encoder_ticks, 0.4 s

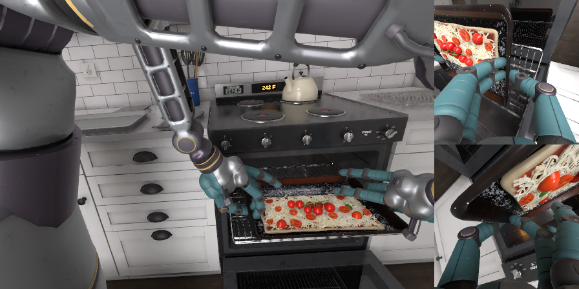R joints 109 76 50 59 8 40 -168, 331 -982 665, 77 -4 -64, 38 82 42, 6, tips 0 -16 231, 37 125 232, 0 19 233, -37 131 230. L joints -76 88 -16 98 -23 -20 11, 337 -537 667, 19 -49 -85, -1 87 -49, 3, tips 0 18 231, 37 -12 233, 0 -13 233, -37 -124 233. Torso joints 101. Camera -256 -452 1138, 93 2 -36, -1 -100 -7
3289,2909,2617,2719,2139,2506,134,6,0,-16,231,37,125,232,0,19,233,-37,131,230,1181,3047,1869,3165,1790,1825,2170,3,0,18,231,37,-12,233,0,-13,233,-37,-124,233,101

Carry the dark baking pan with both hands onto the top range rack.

3212,2958,2648,2669,2065,2448,201,0,0,7,219,37,126,232,0,-13,217,-37,131,230,1307,3080,1886,3065,1692,1869,2150,0,0,-7,219,37,1,227,0,4,226,-37,-125,232,104
